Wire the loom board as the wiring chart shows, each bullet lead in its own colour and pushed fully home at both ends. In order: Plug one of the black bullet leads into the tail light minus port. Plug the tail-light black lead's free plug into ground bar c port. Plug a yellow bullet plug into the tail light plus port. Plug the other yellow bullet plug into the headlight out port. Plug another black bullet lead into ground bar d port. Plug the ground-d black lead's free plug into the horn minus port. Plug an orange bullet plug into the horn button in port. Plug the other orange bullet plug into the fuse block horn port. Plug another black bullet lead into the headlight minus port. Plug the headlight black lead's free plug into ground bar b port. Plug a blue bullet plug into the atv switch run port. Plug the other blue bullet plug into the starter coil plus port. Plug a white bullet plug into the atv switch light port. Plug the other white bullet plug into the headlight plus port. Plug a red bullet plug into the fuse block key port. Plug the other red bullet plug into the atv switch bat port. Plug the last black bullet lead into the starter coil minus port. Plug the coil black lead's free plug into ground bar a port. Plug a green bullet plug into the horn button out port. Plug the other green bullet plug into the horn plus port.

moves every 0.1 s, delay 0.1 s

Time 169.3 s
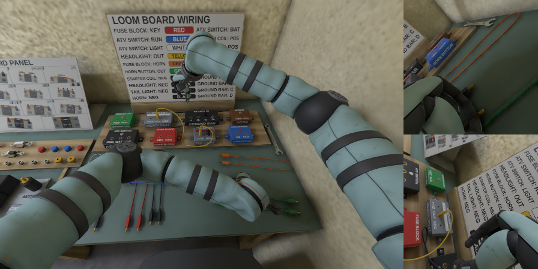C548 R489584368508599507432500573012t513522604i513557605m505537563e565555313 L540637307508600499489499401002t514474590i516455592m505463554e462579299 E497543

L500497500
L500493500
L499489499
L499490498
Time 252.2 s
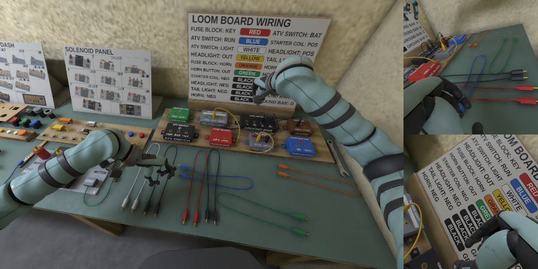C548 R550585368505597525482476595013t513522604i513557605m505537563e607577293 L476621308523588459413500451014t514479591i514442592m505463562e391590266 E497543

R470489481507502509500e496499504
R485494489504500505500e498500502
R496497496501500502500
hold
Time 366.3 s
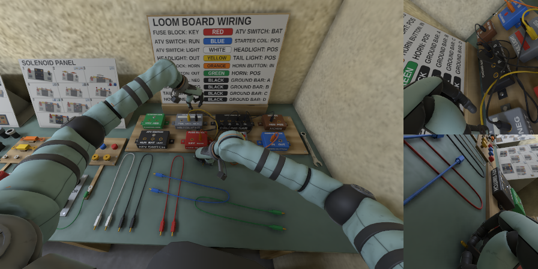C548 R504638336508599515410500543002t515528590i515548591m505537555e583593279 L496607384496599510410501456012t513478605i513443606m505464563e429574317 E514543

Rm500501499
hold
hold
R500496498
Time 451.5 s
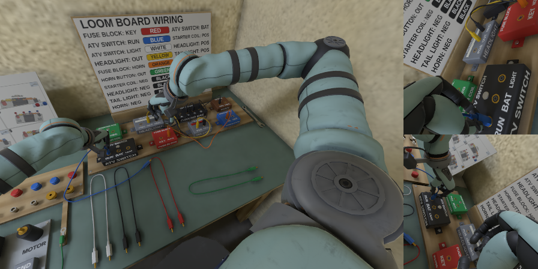C547 R479587342500600500415500553013t515522590i514557591m506537562e573534338 L425621339489599501496501400000t510469604i514452605m506462553e402569246 E462543

Lt506471486i505528485
Lt505484493i503515493m500501503
Lt503501499i500499499m500503505
Lt502509500i498491500m500500505
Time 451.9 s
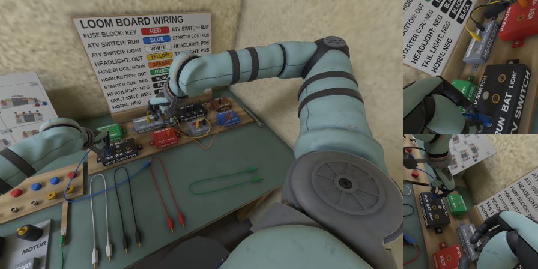C547 R479587342500600500415500553013t515522590i514557591m506537562e573534338 L425621339489599501497501400000t510469604i515452605m506462554e402569246 E462543

Lt502509501i496491500m500500506
Lt502509501i497491500m500499506
Lt501504500i499497500m500501503
Lt500501500m500500501
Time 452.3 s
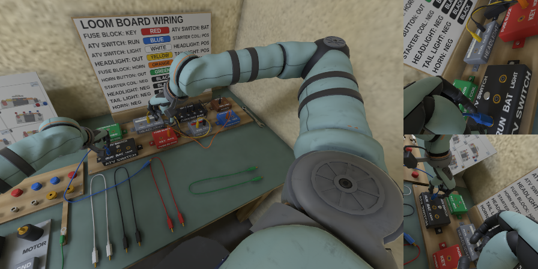C547 R479587343500600500415500553013t515522590i514557591m506537562e573534339 L425620339489599501497501400012t513478605i513443605m506463561e402569247 E462543

Li500501500
hold
Lt500499500
hold
L500495498
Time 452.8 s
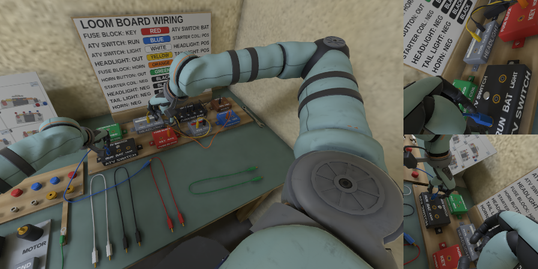C547 R479587343500600500415500553013t515522590i514557591m506537562e573534339 L425620339489599501496501400013t513479605i512443605m506463562e402569247 E462543

L500490498
L500485499
L500480499
L500476498e497484502
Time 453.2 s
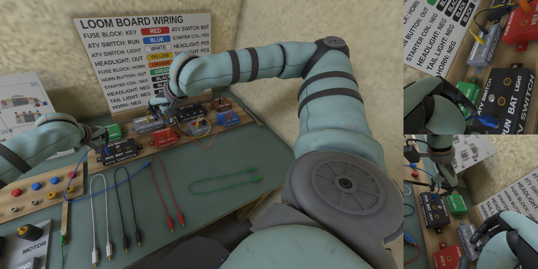C547 R479587343500600500415500553013t515522590i514557591m506537562e573534339 L425616339489599501496501400013t513478605i512443605m506463562e401567247 E462543

L500473498
L502471494
L505467487
L508467478
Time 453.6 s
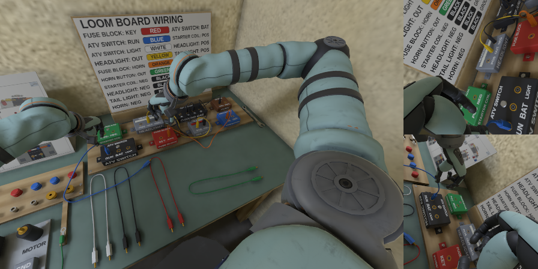C547 R479587342500600500415500553013t515522590i514557591m506537562e573534339 L426604338489599501496501400013t513478605i512443605m506463562e399560246 E462543

L511472470
L510480472
L505490485
hold
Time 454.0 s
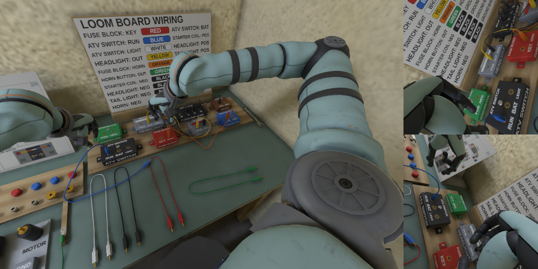C547 R479587343500600500415500553013t515522590i514557591m506537562e573534339 L430594328489599502496501400013t513478605i512443605m506463562e394553241 E462543

hold
L500499499
L500499498
B500502496
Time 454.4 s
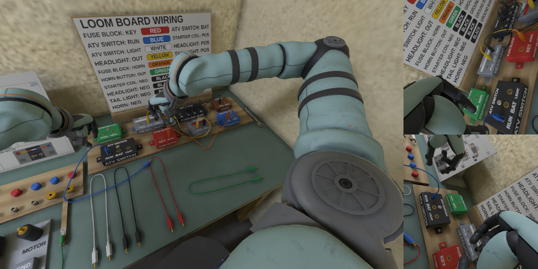C547 R479587343500600500415500553013t515522590i514557591m506537562e573534339 L430594327489599501496501400013t513478605i512443605m506463562e394552240 E462543

B501508483
B503516466
B505522452
B505525446
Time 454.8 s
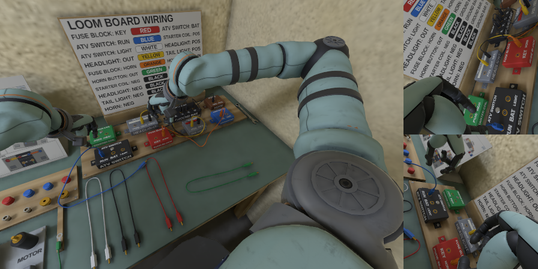C547 R478587342499600500415500553013t515522590i514557591m506537562e570534340 L429594327489599501497501400013t513478605i512443605m506463562e393552238 E462543

B505523449
B504518460
R503499501 B502510478
hold
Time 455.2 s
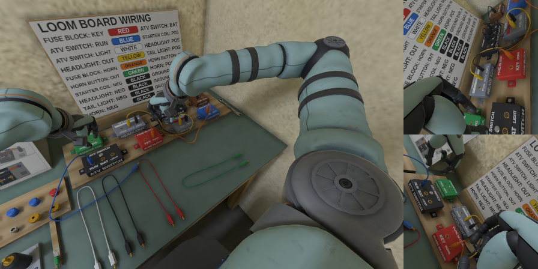C547 R479587343500600500415500553013t515522590i514557591m506537562e573534340 L430594328490599501496501400013t513478605i512443605m506463562e395552241 E462543

hold
hold
hold
hold
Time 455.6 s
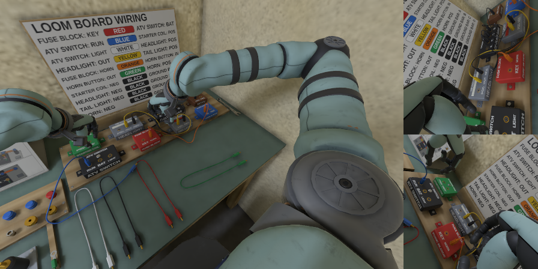C547 R479587343500600500415500553013t515522590i514557591m506537562e572534338 L430594327489599501496501400013t513478605i512443605m506463562e393552240 E462543

hold
hold
hold
hold
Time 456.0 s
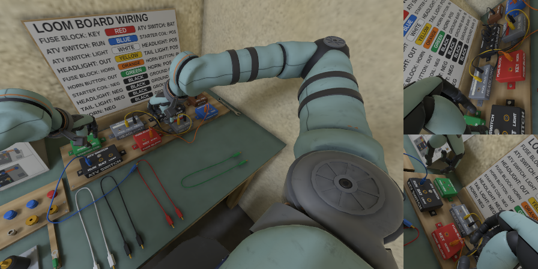C547 R479587343500600500415500553013t515522590i514557591m506537562e573534339 L430594327489599501497501400013t513478605i512443605m506463562e394552241 E462543

E510500
E534500
E562500
E578500
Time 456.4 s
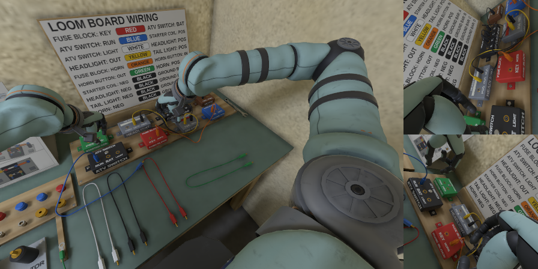C547 R488587344500600500419500559013t515522590i514557591m506537562e581534333 L438594333489599502489501401013t513478605i512443605m506463562e395552249 E467543

E574500
E550500
hold
hold
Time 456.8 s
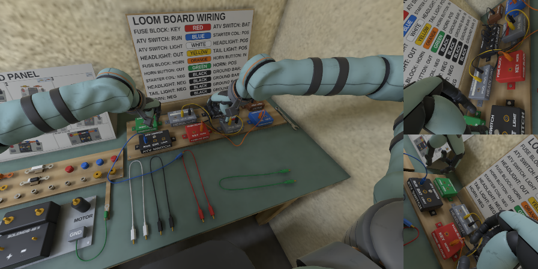C548 R521586344500600500439500579013t515522590i514557591m506537562e607534307 L469594348490599505461501408013t513478605i512443605m506463562e405552279 E483543

hold
hold
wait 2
R485512499501496499500
R471526500501493499500t500504499i501496499
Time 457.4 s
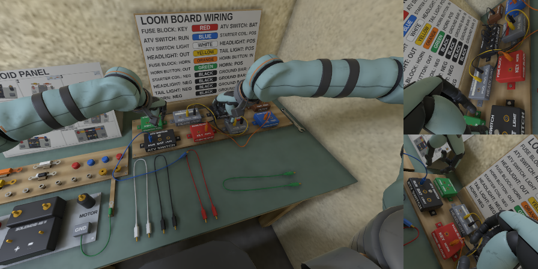C548 R523586344500600500441500581013t515522590i514557591m506537562e609534305 L472594348490599505459501409013t513478605i512443605m506463562e406552281 E484543

R465533501501493499500t500501500i500499500
R465535501501495500500t500506498i501495498m500500499
R466536500501496500500t500500501i500501501m500500501
R468536500501496500500
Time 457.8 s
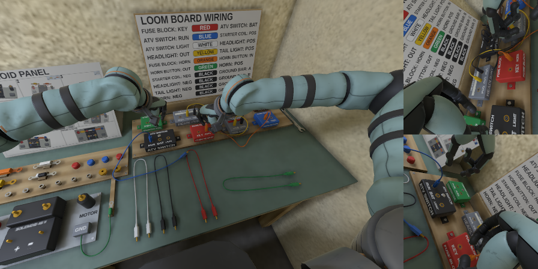C548 R510600345501600501433500575010t515524590i515555591m506537562e597544315 L472594348490599505459501409013t513478605i512443605m506463562e406552281 E484543

R470537500501495500500i499502501
R473539500501495500500
R479537500501497500500
R487532499501498500500
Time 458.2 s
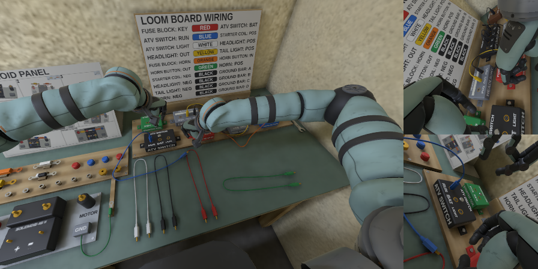C548 R496617346502600502428500570010t515524591i514555592m506537563e585557321 L472594348490599505459501409013t513478605i512443605m506463562e406552281 E484543

R494519498
hold
hold
R500498499
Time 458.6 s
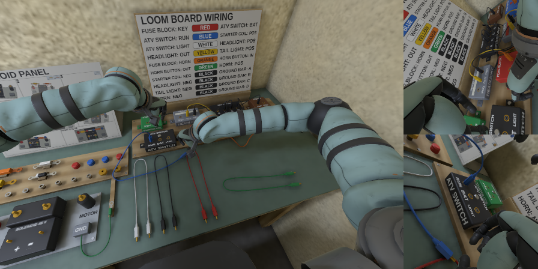C548 R493627346502600502427500569010t515524591i514556591m506537563e581563321 L472594348490599505459501409013t513478605i512443605m506463562e406552281 E484543

hold
hold
L500499499
R500498500
hold
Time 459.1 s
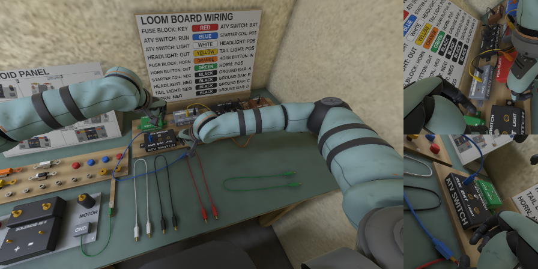C548 R493627346502600502427500569010t515524591i514556591m506537563e581563321 L472594348490599505459501409013t513478605i512443605m506463562e406552281 E484543

hold
hold
R498510496
R496520493501501499500e491513500
R496520494
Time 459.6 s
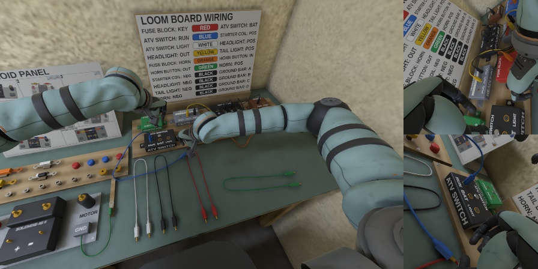C548 R493629346502600502427500569010t515524591i514556591m506537563e581565321 L472594348490599505459501409013t513478605i512443605m506463562e406552281 E484543

R497515496
R499510498
R500506499
R500503498
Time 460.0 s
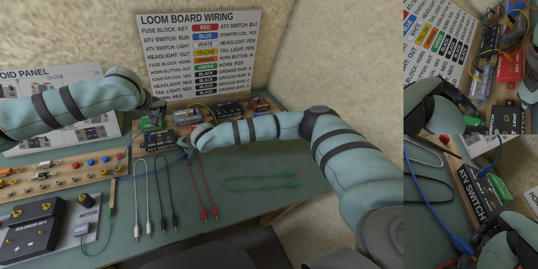C548 R492636344503600503428500569010t515524591i514556591m506537563e578569320 L472594348490599505459501409013t513478605i512443605m506463562e406552281 E484543

hold
hold
Rt500499500
hold
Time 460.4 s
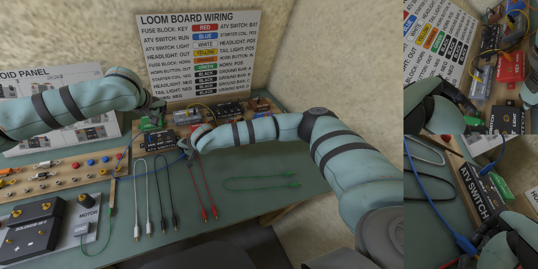C548 R492637344503600503428500569010t515524591i514556591m506537563e578570320 L472594348490599505459501409013t513478605i512443605m506463562e406552281 E484543

hold
Rt499499500
R500498499
hold
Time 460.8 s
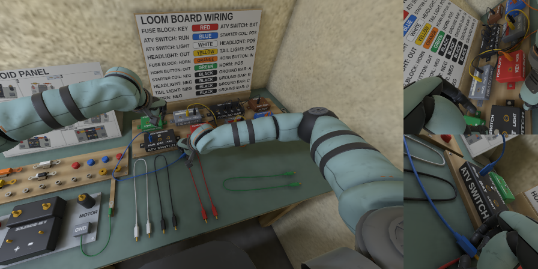C548 R492637344503600503428500569011t514523590i514556591m506537563e578570320 L472594348490599505459501409013t513478605i512443605m506463562e406552281 E484543

Rt500504500i500496500
Rt501505500i501495500
hold
Ri501495500
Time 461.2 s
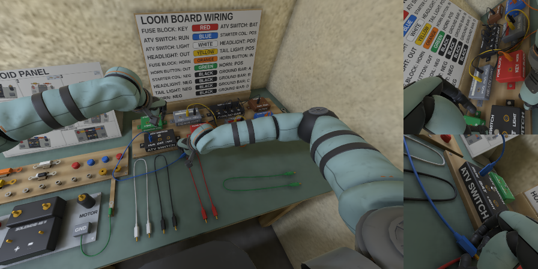C548 R492637344503600503428500569006t514526590i515552592m506537563e578570320 L472594348490599505459501409013t513478605i512443605m506463562e406552281 E484543

Ri500495500
Rt500497500i500499500
Rt500502498i500496498m500500499
Rt501507497i502493496m500500497
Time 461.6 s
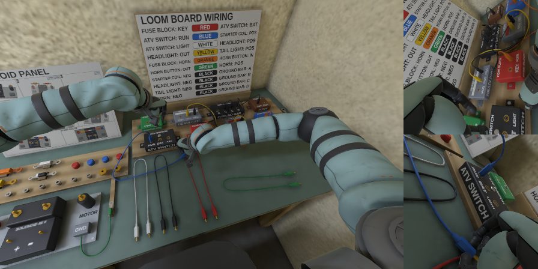C548 R492637344503600503428500569005t515526591i515549592m506537563e578570320 L472594348490599505459501409013t513478605i512443605m506463562e406552281 E484543

Rt501509496i502491495
Rm500500497
Rt501508497m500500497
hold
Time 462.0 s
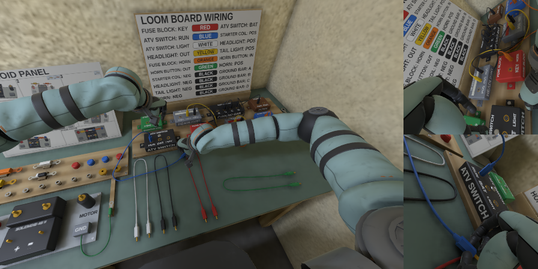C548 R492637344503600503428500569001t515528589i516547591m506537559e578570320 L472594348490599505459501409013t513478605i512443605m506463562e406552281 E484543

Rm500500497
hold
hold
Rm500500498
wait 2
R500497499m500500498
R500495499
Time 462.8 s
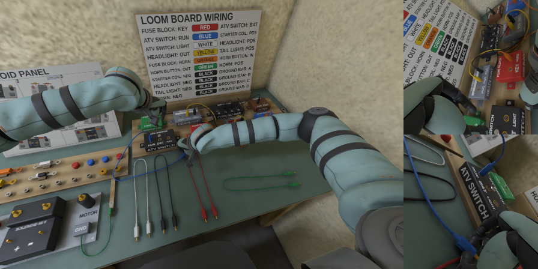C548 R492637344503600503428500569001t515529589i516547591m506537555e578570320 L472594348490599505459501409013t513478605i512443605m506463562e406552281 E484543

R500492499
R500489499
R500489499
R500493499
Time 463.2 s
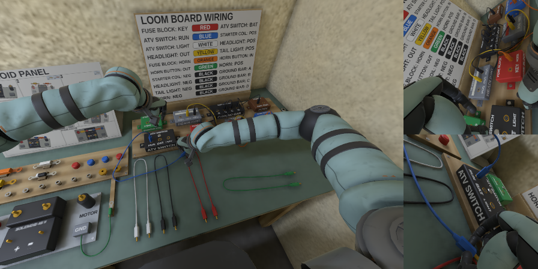C548 R492634344503600503428500569001t515529589i516547591m506537553e578569321 L472594348490599505459501409013t513478605i512443605m506463562e406552281 E484543

hold
hold
R502489498497503504500
R505478497495507509500t501512494i502488493 L501499498501501499500
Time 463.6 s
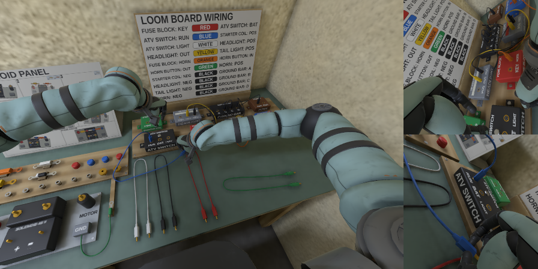C548 R491633344503600503428500569001t515529589i516547591m506537553e579568321 L472594348490599505459501409013t513478605i512443605m506463562e406552281 E484543

R508475496494508511500t502517490i503483489 L502498496503504494500
R510477495494509512500m500501500 L504497494505506489500
R511478494494510512500t503518490i504483488 L507497491506508486500
R512478493493510512500 L511497487506509485500
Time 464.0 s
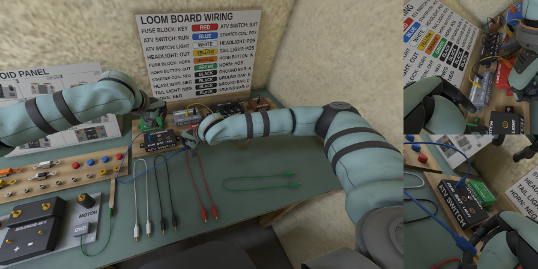C548 R494624343487599495437495577000t514529589i516547591m506537553e587565319 L473594347499600509455508411013t513478605i512443605m506463562e402555279 E484543

R514479492493509513500t503517491 L515497485506508485500
R516482492493509513500 L518497483506508486500
R516484492493509512500 L521497482506509486500
R515485492493510512500 L522497482507509485500
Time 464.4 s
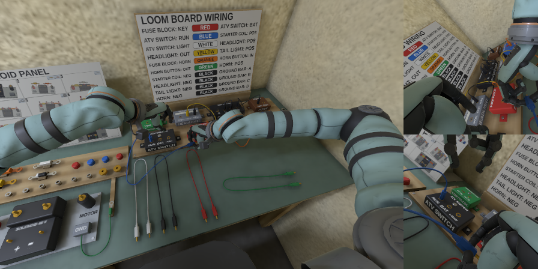C548 R500615340467594489450493586000t514530589i516547591m506538553e599563313 L480593342523596517448527419013t513478605i512443605m506463562e398564273 E484543

R514488492493510512500 L523499482506508485500
R513490492493509512500 L523501483506508486500
R512492493494509512500 L522503486506509486500
R510494494494510513500e515504485 L522504488506509485500
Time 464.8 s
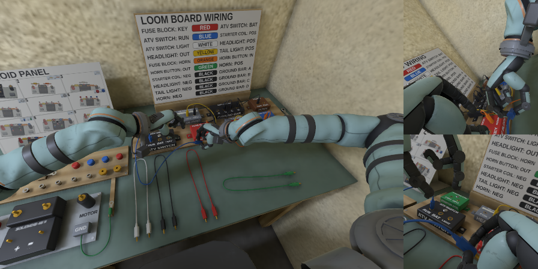C548 R506610337449585485465495593000t514530589i516547591m506538553e609563307 L491593335545587522446545429013t513478605i512443605m506463562e397576269 E484543

R507498495493510513500 L521508491505507487500
R505500497494509511500 L519510494504505490500
R503500498496505507500 L512507497
hold
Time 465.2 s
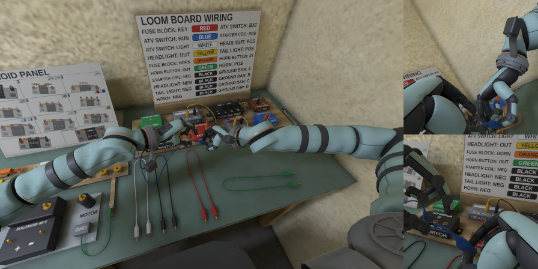C548 R509609335432572487480499598000t514530589i516547591m506538553e614567300 L501596331563575522449561439013t513478605i512443605m506463562e401586267 E484543

R499499499 L500499498501500500500
L499498498
hold
hold
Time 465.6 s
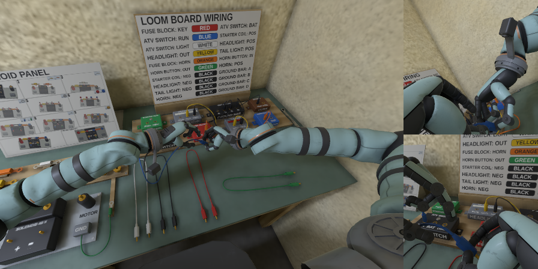C548 R509609335430570486481500598000t514530589i516547591m506538553e615567300 L502597331564574522449562440013t513478605i512443605m506463562e402587267 E484543

hold
L504505501504500499500
L508511504508500499500
L510512505506499499500
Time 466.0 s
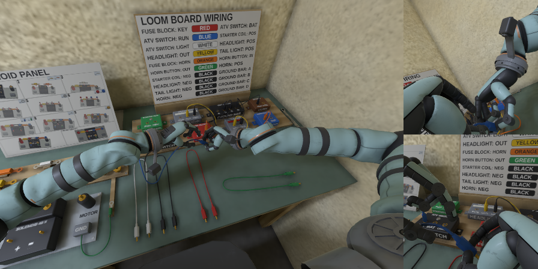C548 R509609335430571486481500598000t514530589i516547591m506538553e615567300 L502598332564573524449563441013t513478605i512443605m506463562e403588266 E484543

L509510504
L507507503501500500500
L505504501
L503502500
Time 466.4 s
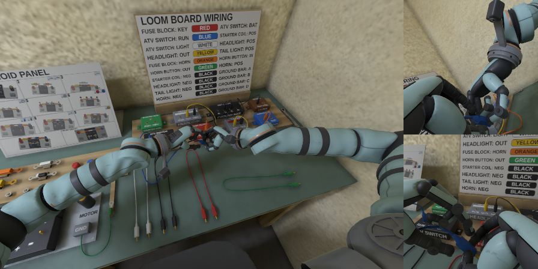C548 R509609335430571486481500598000t514530589i516547591m506538553e615567300 L506603334564571528450567445013t513478605i512443605m506463562e407593267 E484543

Rt502517492i504482487
hold
Lm499500501
hold
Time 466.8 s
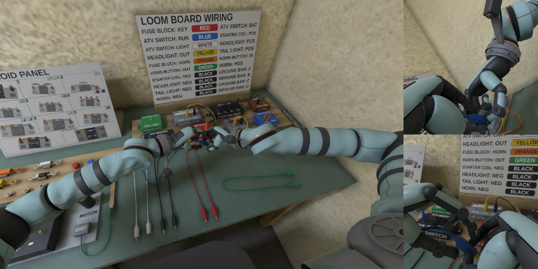C548 R509609335430571486481500598000t513530589i516547591m506538553e615567300 L507604335564571528450567445013t513478605i512443605m506463562e408593267 E484543

hold
hold
hold
hold
